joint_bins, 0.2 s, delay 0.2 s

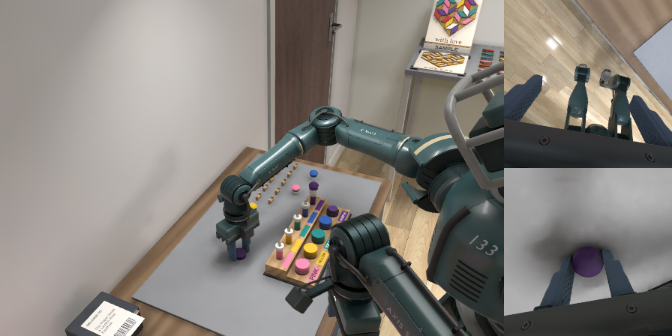R joints 90 54 -106 86 -89 74 -95, 502 -336 22, 0 0 -100, -80 -60 0, 36. L joints 117 43 -88 111 116 -101 71, 376 153 287, 0 0 -100, 0 -100 0, 110. Torso joints 383. Base. Camera 556 577 913, -9 -82 -56, -99 12 -3

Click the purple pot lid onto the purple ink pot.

133 130 130 131 130 134 129 1 128 128 128 128 128 128 128 255 128 128 128 128
